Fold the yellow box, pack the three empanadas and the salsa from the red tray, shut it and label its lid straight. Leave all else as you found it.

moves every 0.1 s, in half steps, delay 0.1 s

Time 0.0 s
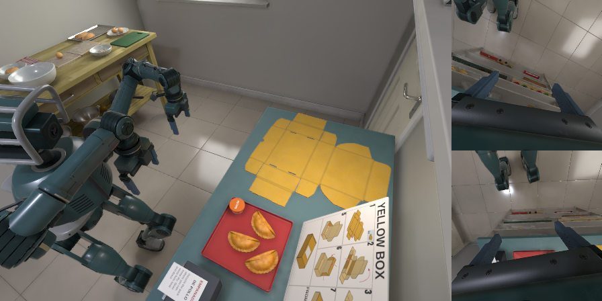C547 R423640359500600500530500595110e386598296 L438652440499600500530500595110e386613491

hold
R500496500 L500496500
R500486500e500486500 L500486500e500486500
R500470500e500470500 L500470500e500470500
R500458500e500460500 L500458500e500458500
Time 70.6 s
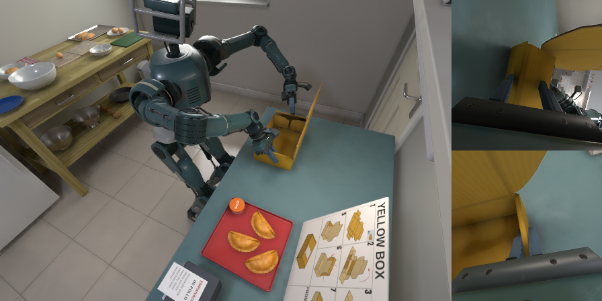C547 R537679403551581472453500412009e466597369 L565667462500551414476417450052e534616572

L481502463527500487500
L487508471532500484500
L496512484534500485505e516422436
L500512492534500483500e509432438
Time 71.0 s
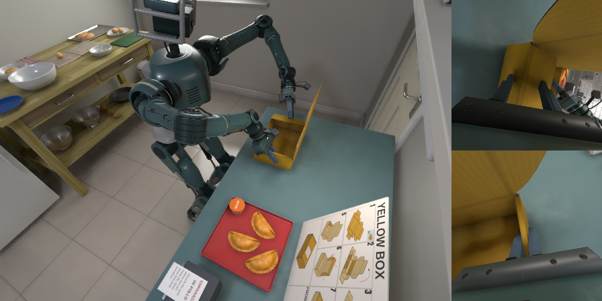C547 R537679403551581472452500412009e466597369 L562668456506568427467433434054e539599560

L500510494532500482505e504434435
L498508493532500482500e500440434
L498510493534498483500e502456436
L500512494532498482500e504476443
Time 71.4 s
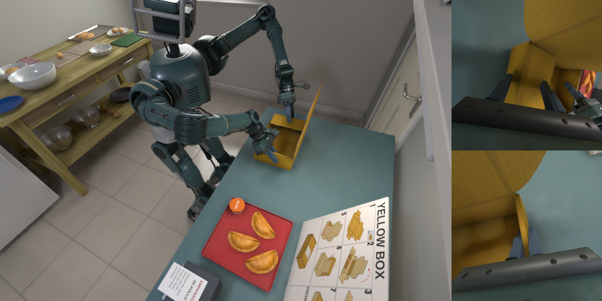C547 R537679403551581472452500412009e466597369 L561670454515583446460455420059e539587546

L502512492531498480500e507490448
L504516495531498478500e511504449
L506518495529498479489e514514452
L509522498526498481500e514520458
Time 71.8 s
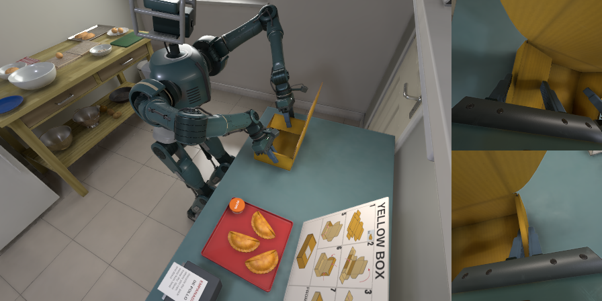C547 R537679403551581472452500412009e466597369 L562673453529590467457482412059e541587536

L512524503524500482485e512522460
L509528505527500487500e510522457
L509532507528500489494e511528455
L507528510527500491500e510530465
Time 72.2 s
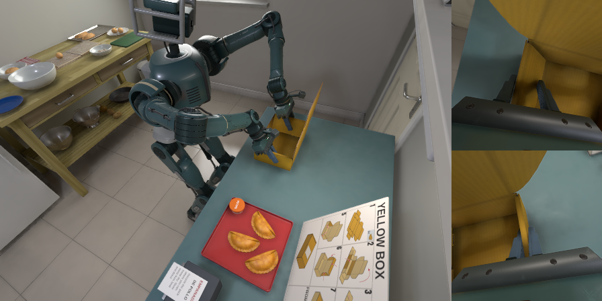C547 R537679403551581472452500412009e466597369 L563677454538591483456502410040e543590529

L505528510523500494490e510530474
L504522509517498499490e506520481
L502522507510500503490
L504520509510500503490
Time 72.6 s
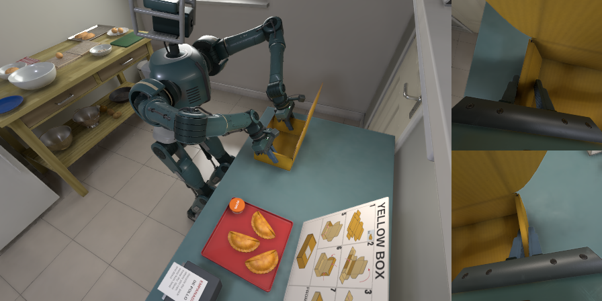C547 R537679403551581472452500412009e466597369 L565678456542591493456513411029e544594526

L505520512512498501490
L504520514514498502490
L504520514515498500490
L504520514516498501490
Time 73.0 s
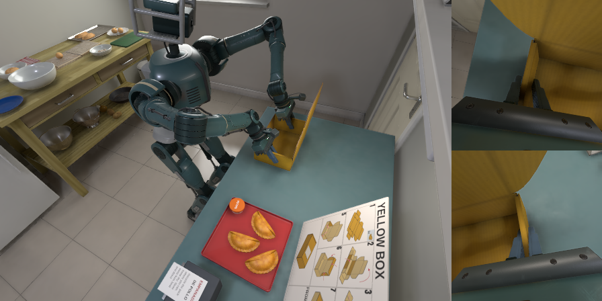C547 R537679403551581472452500412009e466597369 L565678457541591491455511411022e545595528

L503520511
hold
hold
R501500502501496498509 L506516508509498492497e504512487
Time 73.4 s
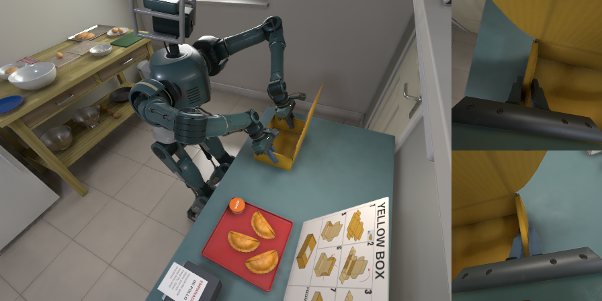C547 R537679403551581472452500412009e466597369 L565678457541591491455511411019e545595528

L511514505501500484496e508524502
R501502502500498500500 L513516506497500474509
L513522506493500467500
L505526504497502474500
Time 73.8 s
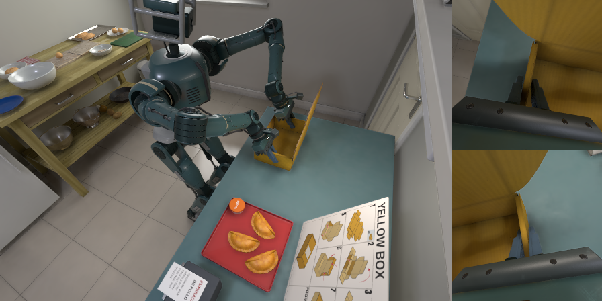C547 R537679403551581472452500412009e466597369 L567679458554583487456514412019e546598530

L503532505502500486500
L500542506505498491500
L500550506e508534486
L500552506e508538486
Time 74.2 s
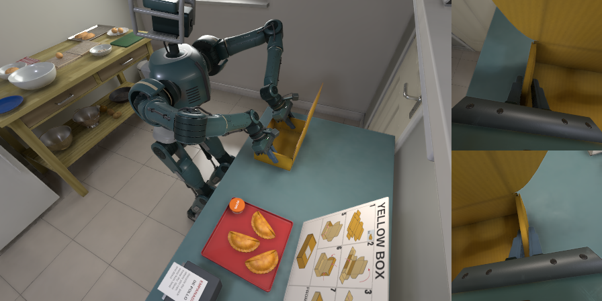C547 R537679403551581472452500412009e466597369 L567679458558580487455518412020e546598528

hold
hold
hold
L500528506503496497506
L500508508
